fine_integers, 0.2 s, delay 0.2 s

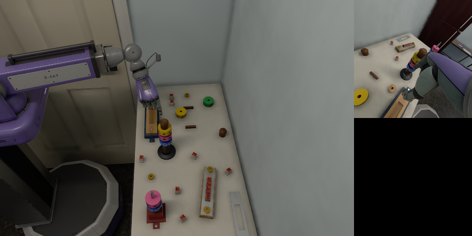R 609 -23 186, 21 2 -98, 14 -99 0, 38, tips 15 8 122, 15 87 123, 6 36 87, -8 32 78, -18 32 70. Base. Camera 590 -755 982, 8 63 -77, 99 -15 -2
60888,-2259,18613,-31059,-2162,-3370,3831,1523,798,12232,1512,8662,12259,590,3597,8696,-828,3164,7788,-1808,3223,7022,0,0,0

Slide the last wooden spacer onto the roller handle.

60375,-2195,8906,-31046,-2170,-3314,3823,1519,808,12234,1494,8666,12306,587,3601,8708,-833,3159,7762,-1836,3254,6975,-5,2,1
